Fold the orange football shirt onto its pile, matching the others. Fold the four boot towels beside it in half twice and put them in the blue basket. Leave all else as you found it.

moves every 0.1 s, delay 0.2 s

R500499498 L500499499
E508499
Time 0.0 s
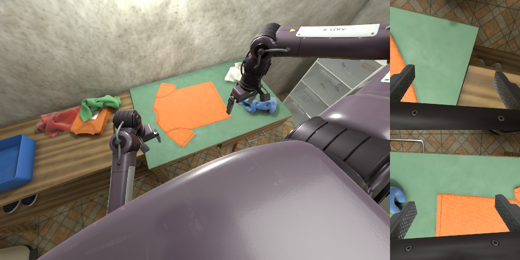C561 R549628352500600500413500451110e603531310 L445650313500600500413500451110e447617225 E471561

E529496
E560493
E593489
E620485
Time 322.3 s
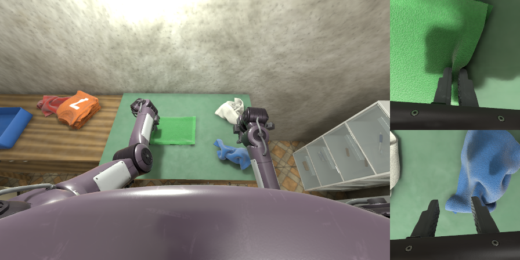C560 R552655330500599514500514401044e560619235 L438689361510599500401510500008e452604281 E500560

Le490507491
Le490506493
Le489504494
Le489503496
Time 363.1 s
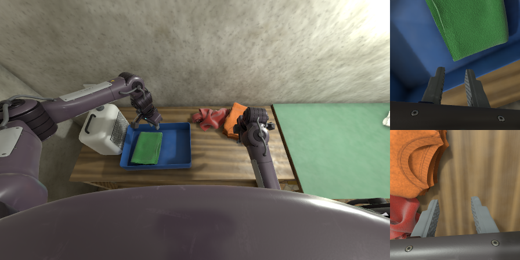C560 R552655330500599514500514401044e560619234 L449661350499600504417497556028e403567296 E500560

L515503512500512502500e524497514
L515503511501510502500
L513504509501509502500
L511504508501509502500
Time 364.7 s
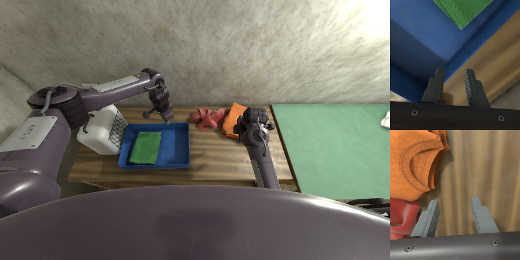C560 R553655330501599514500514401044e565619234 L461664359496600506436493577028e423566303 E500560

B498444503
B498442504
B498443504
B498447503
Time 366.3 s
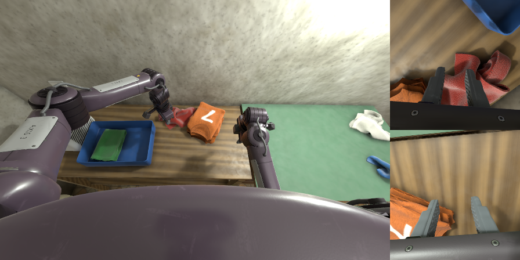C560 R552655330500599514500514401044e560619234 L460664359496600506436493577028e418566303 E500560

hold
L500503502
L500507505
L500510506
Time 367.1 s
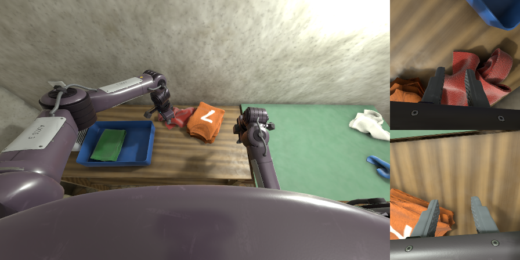C560 R552655330500599514500514401044e560619234 L460669363496600506436493577028e425569304 E500560

L500516507
L500517505
L500517503501499500500
L500517501
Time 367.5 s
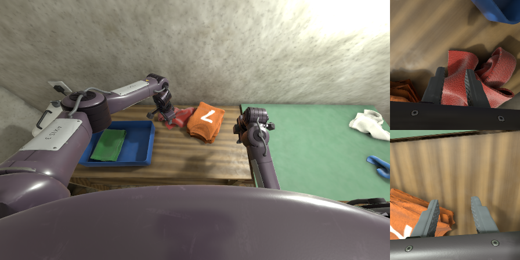C560 R552655330500599514500514401044e560619234 L460678367496600505436493576028e434573305 E500560

L499517499
L500515499500500500500
L500515496e541511493
L500511498e534509492
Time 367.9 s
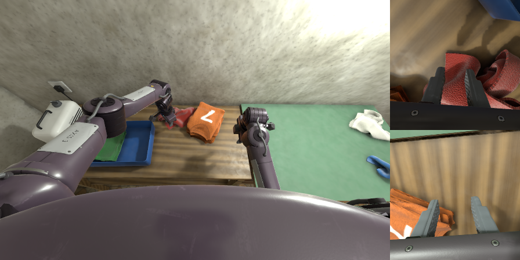C560 R552655330500599514500514401044e560619234 L460685368496600505435493576028e445578303 E500560

L500509499e520509493
L499509499e510509493
L499510497e503507495
L498508495e499504498
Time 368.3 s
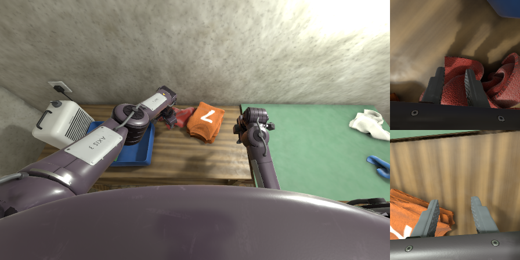C560 R552655330500599514500514401044e560619234 L460691369496600505435493576028e455582300 E500560

L498505495e498503499
hold
hold
hold
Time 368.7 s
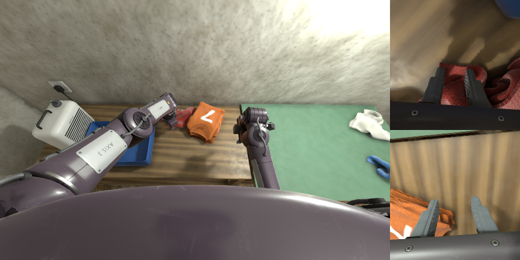C560 R552655330500599514500514401044e560619234 L460694369496600505435493576028e454582300 E500560

hold
hold
L499500496
L499501495
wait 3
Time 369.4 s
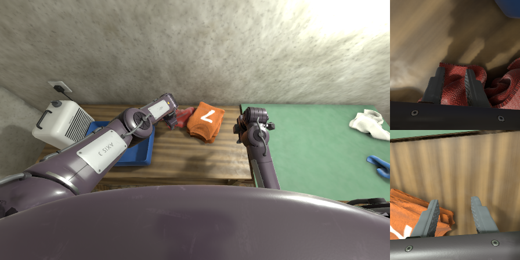C560 R552655330500599514500514401044e560619234 L460694369496600506435493576028e454583300 E500560

L499498496
L499497496
L499496495
L500495495
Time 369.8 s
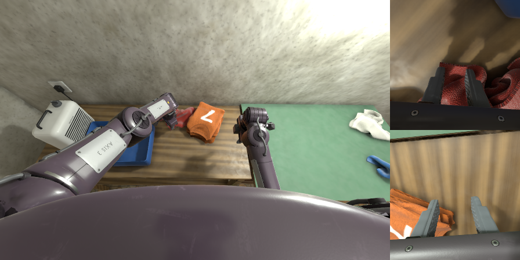C560 R552655330500599514500514401044e560619234 L460694368496600505435493576028e454582300 E500560

L501494494
L502494492e493495503
L502494492e493498502
L503496492e494498502
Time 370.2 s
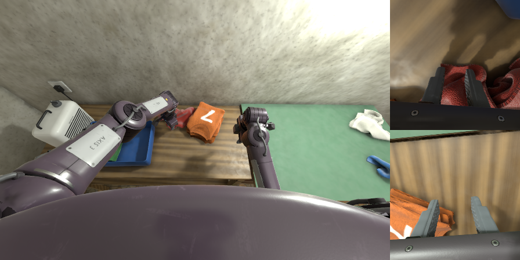C560 R552655330500599514500514401044e560619234 L461692367496600506435493576028e450578303 E500560

L502496495e498498501
Le502500500
hold
hold
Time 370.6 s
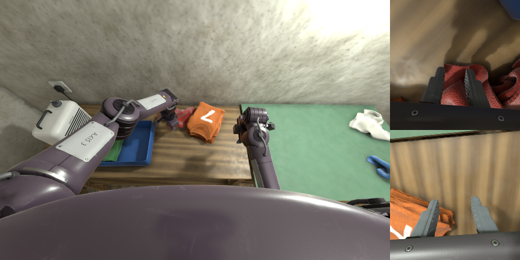C560 R552655330500599514500514401044e560619234 L462692365496600505435493576028e447577303 E500560

hold
hold
L499498497
L499498496
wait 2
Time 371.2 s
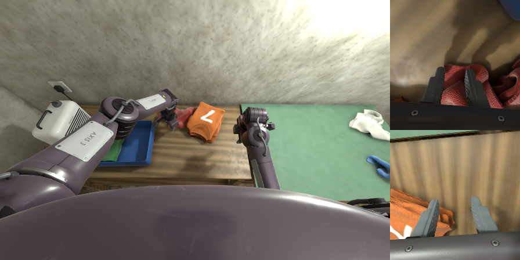C560 R552655330500599514500514401044e560619234 L462691365496600505435493576028e446576304 E500560

hold
hold
L500498498e506509496
Le508512494
Le509510494
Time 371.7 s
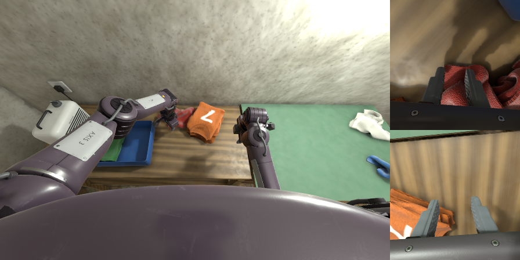C560 R552655330500599514500514401044e560619234 L462691365496600506435493576028e446577303 E500560

L499499497
Le507507496
hold
hold
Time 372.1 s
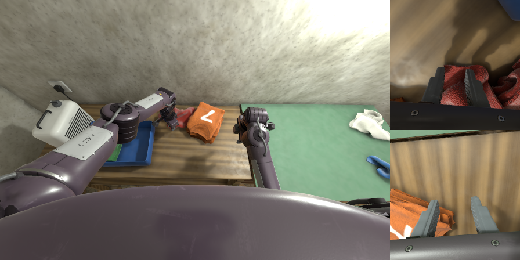C560 R552655330500599514500514401044e560619234 L462691365496600505435493576028e448581301 E500560

Le498505497
hold
L497499495e491507496
Le489508495
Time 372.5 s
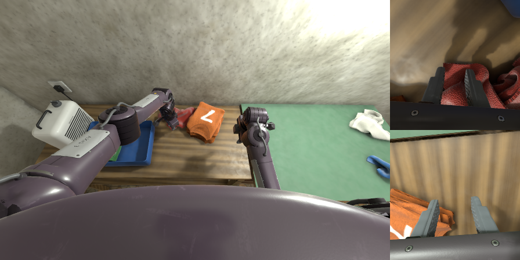C560 R552655330500599514500514401044e560619234 L462691365496600505435493576028e447582300 E500560

Le491509494
Le493509494
Le494510493
Le495511492
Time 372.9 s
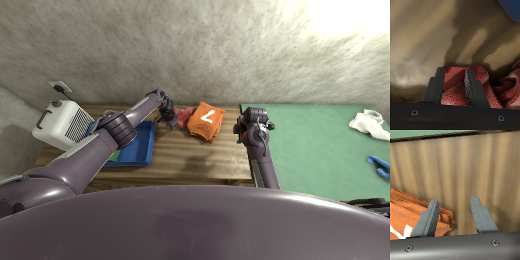C560 R552655330500599514500514401044e560619234 L462691365496600505435493576028e441587298 E500560

Le496512490
Le498513489
Le500513489
Le501514488
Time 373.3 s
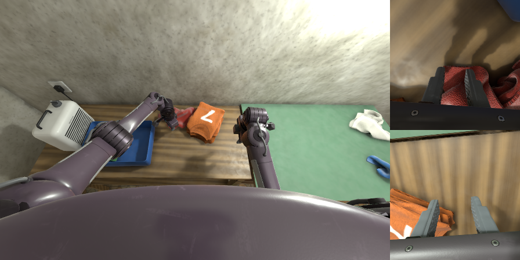C560 R552655330500599514500514401044e560619234 L462691365496600505435493576028e438593293 E500560

Le503514488
Le505512488
Le506510489
L500499498
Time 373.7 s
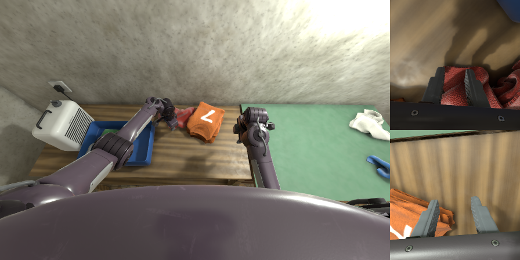C560 R552655330500599514500514401044e560619234 L462691365496600505435493576028e439599287 E500560

hold
hold
hold
hold
hold
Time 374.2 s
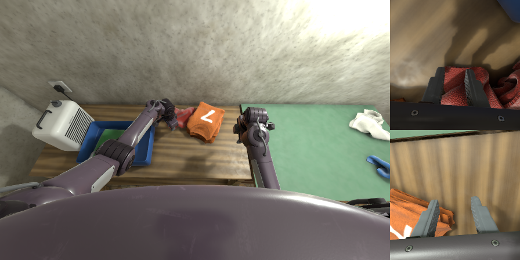C560 R552655330500599514500514401044e560619234 L462691365496600505435493576028e439601285 E500560

L502498498
L504499498500500500497
L505499498
L504499498
L503502498
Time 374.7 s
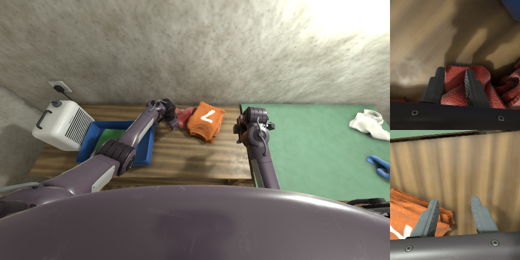C560 R552655330500599514500514401044e560619234 L463691365496600505435493576028e440601285 E500560

L501505498
L500505499
L500505499
hold
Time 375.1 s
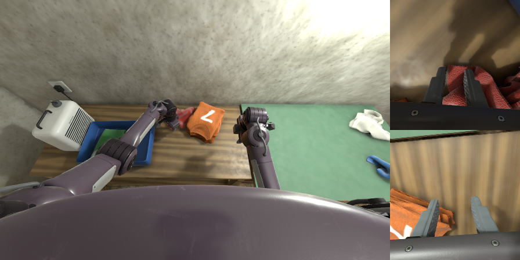C560 R552655330500599514500514401044e560619234 L464694365496600505435493576025e441600286 E500560

hold
L499500498
hold
hold
L499501498
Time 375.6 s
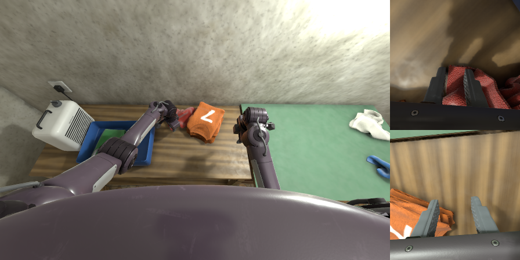C560 R552655330500599514500514401044e560619234 L464694365496600506435493576025e441600286 E500560

L499502498
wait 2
L499502498
L499502498500500500494
L498502499
L498502500499500500490
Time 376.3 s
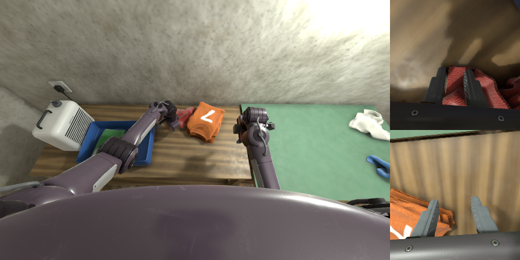C560 R552655330500599514500514401044e560619235 L464695365496600506435493576025e441600287 E500560

L497501500
L498501499499500500490
L498501499
L498502499500500500497
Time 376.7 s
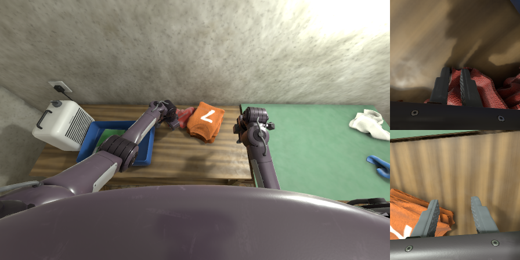C560 R552655330500599514500514401044e560619235 L463694366496600505435493576009e442599288 E500560

L498501499
L498501499
L497502500
hold
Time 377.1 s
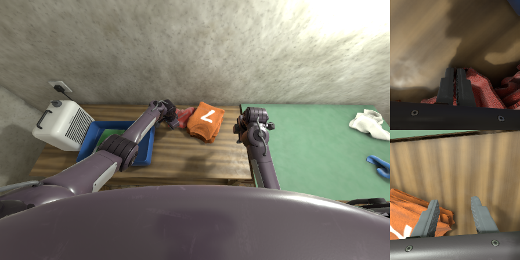C560 R552655331500599514500514401044e560619235 L463694367496600506435493576004e442598288 E500560

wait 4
L498501498
hold
hold
hold
L499495498501500501500
L498491496501499502500
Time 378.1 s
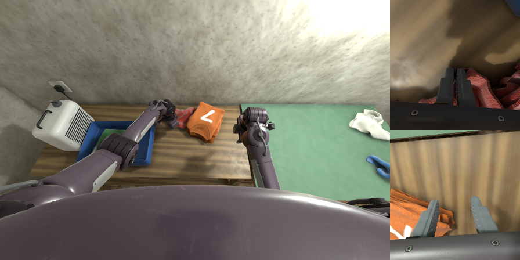C560 R552655331500599514500514401044e560619235 L462694367496600506435493576004e442598289 E500560

L497488494502499502500
L498484494503500502500
L498483493503501503500
L498483492504502504500
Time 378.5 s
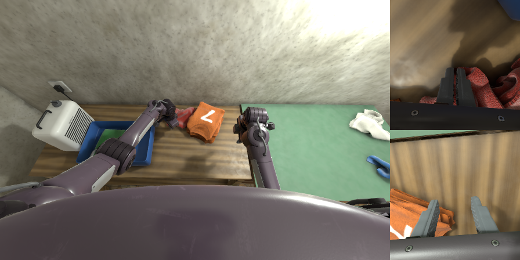C560 R552655330500599514500514401044e560619234 L462690365493599508435489575003e438603282 E500560

L497484492504503504500
L497485492504504503500
L496487491505504503500
L496489490504504503500
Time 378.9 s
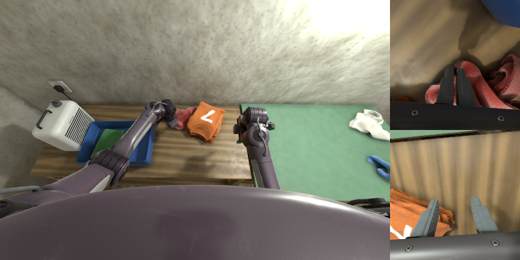C560 R552655330500599514500514401044e560619234 L460683362488598515439480577003e432607276 E500560

L497491492503504503500
L497492494503503503500
hold
L499499498
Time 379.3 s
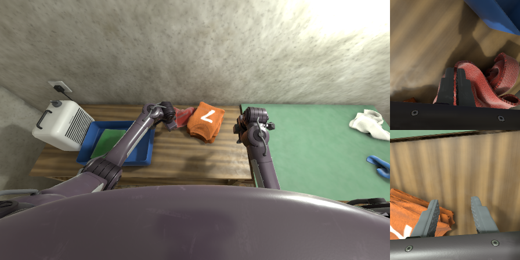C560 R552655330500599514500514401044e560619235 L459679359485597521444474579003e427609271 E500560

hold
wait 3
L501499500
L501500500
hold
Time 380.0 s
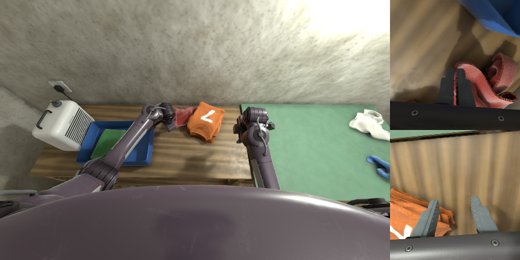C560 R552655330500599514500514401044e560619235 L459678359484596522445473579003e427609271 E500560

hold
hold
L499493496502502501500
L498487493504503502500
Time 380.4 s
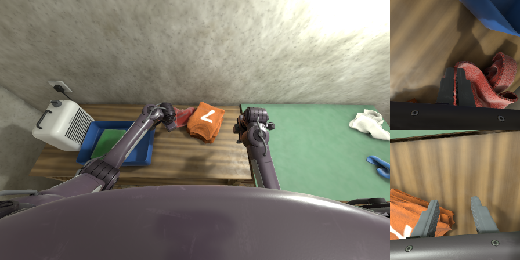C560 R552655330500599514500514401044e560619234 L459679359484596522445473579003e427609271 E500560

L497485491504503502500
L497484491504504502495
L497482491505504503500
L497481490505504503500
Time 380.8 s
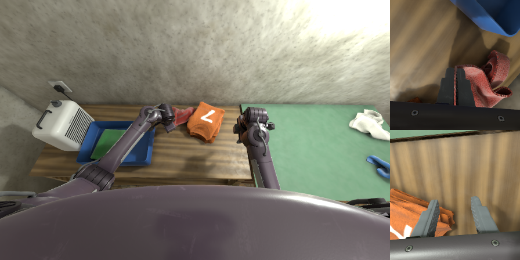C560 R552655330500599514500514401044e560619235 L458671355482594530451465580003e422610267 E500560

L497479491505505503500
L496478491506505503500
L497478492506505503500
L498486494
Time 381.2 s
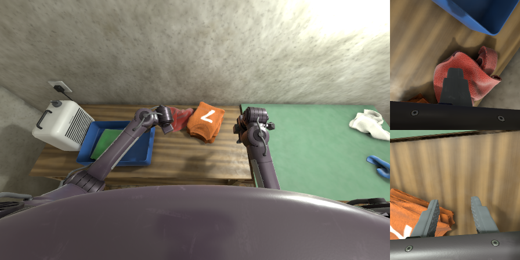C560 R552655330500599514500514401044e560619235 L456662352480590539458456580000e415609262 E500560

hold
hold
hold
L500499499
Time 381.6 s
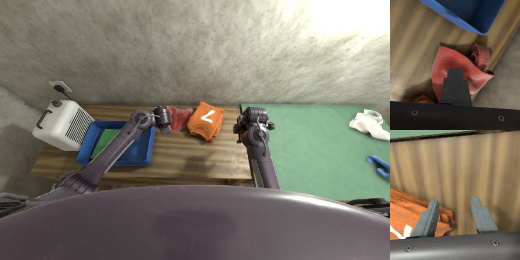C560 R552655331500599514500514401044e560619235 L456660351480589541460455580000e413609260 E500560

L500499499500500500530
L500501501499501500500
L500505505497503499500
L500509508495504498500
L499511509494504498500
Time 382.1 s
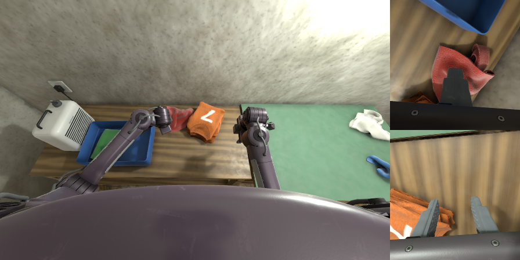C560 R552655331500599514500514401044e560619235 L456661352481590540461456581000e415609261 E500560

L500512509493505498500
L500514508493505498500
L500516508493505497500
L499518508492506497500
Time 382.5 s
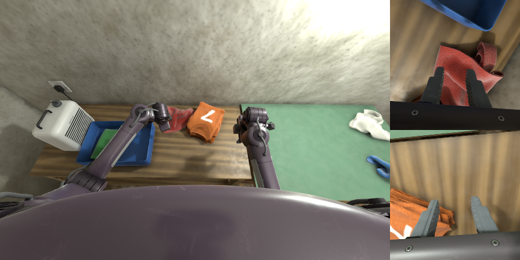C560 R552655330500599514500514401044e560619235 L456667356487594530466467588030e421610265 E500560

L500519507491506497500
L500520505491506497500
L501521503492506497500
L500520501492506498500
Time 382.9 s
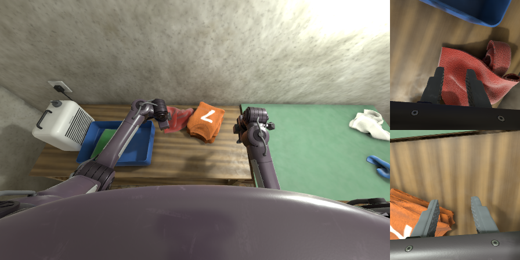C560 R552655330500599514500514401044e560619235 L456675360493598520472479594030e426607273 E500560

L500520500493505498500
L501519499495504498500
L501519498497503499500
L500519498
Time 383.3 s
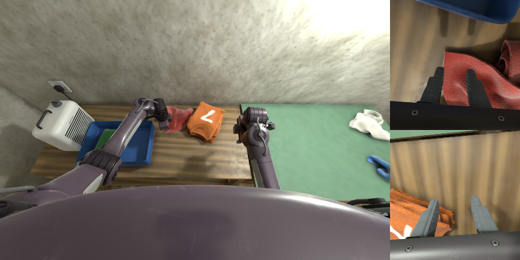C560 R552655330500599514500514401044e560619234 L456686360498600508481492598030e430603280 E500560

L499517499
L500514499
L500509499
hold
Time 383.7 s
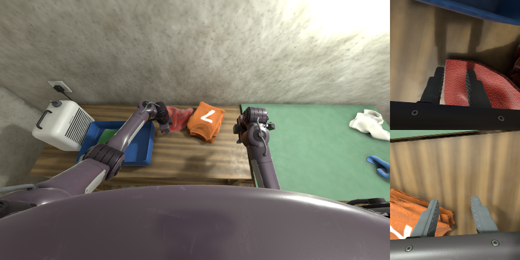C560 R552655330500599514500514401044e560619234 L456693360498600507482493598030e432602282 E500560

hold
hold
hold
hold
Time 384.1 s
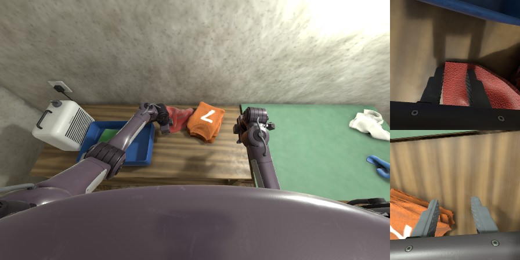C560 R552655330500599514500514401044e560619235 L456695361499600507482493598030e432602283 E500560

L500502498
hold
L500503498
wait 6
L500503499500500500492
L499503500
L499502501500500500490
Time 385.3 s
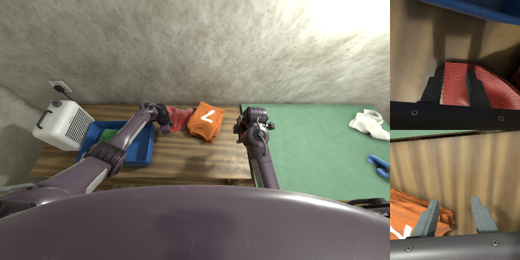C560 R552655331500599514500514401044e560619235 L456695361499600507482493598030e432602284 E500560

L499503501
L499503501501499500490
L498502500
L498502500500500500496
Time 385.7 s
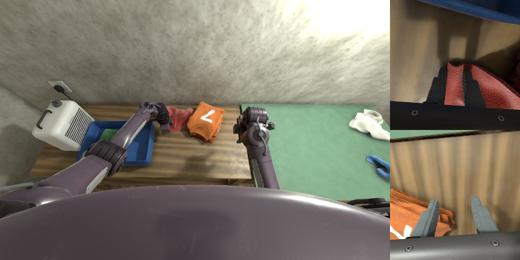C560 R552655331500599514500514401044e560619235 L456695362499600507482493598011e433601285 E500560

L498503501
L499503501
L499502501
hold
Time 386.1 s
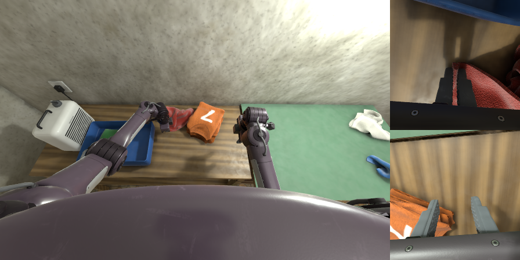C560 R552655331500599514500514401044e560619235 L456695363499600507482493598005e433600286 E500560

L499502499
hold
L499503498
hold
hold
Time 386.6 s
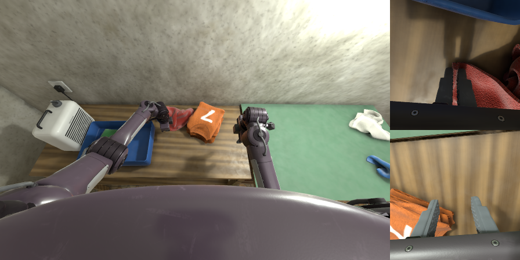C560 R552655331500599514500514401044e560619235 L456695364499600507482493598005e434600286 E500560

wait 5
L499496497501500500500
L498492494503500501500
L498489491504500501500
L499486490504500501500
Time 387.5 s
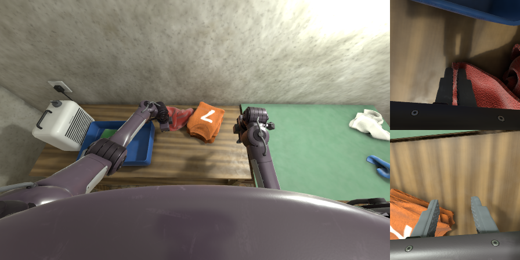C560 R552655330500599514500514401044e560619234 L455693363498600509482491598005e431601283 E500560

L499483491504500501500
L499483491504501501500
L499483492504501501500
L499482492505500501500
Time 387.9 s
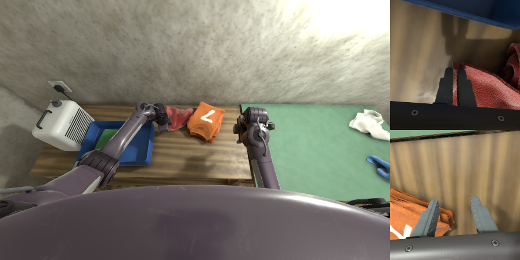C560 R552655330500599514500514401044e560619235 L455686359497599516483484597005e425606275 E500560

L499480491506501501500
L499479489506501501500
L499479489506501501500
L499479489507501501500
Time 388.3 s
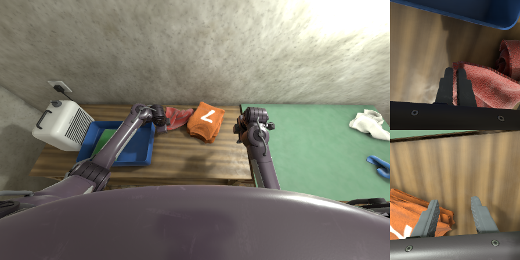C560 R552655330500599514500514401044e560619234 L455678355496597524484476596005e419608268 E500560

L498478489507502501500
L498477488507502501500
L499476489508501501500
L499475490508501501500
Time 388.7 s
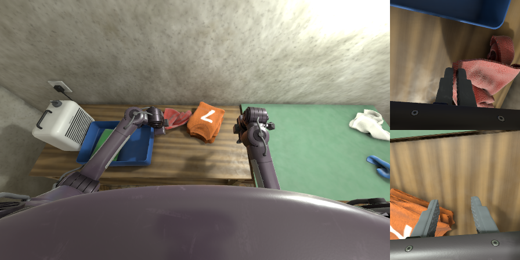C560 R552655330500599514500514401044e560619235 L454667350495593536487464592005e412608260 E500560

L499474491508502501500
L500473493508502501500
L500473493507502501500
L500472495507501501500
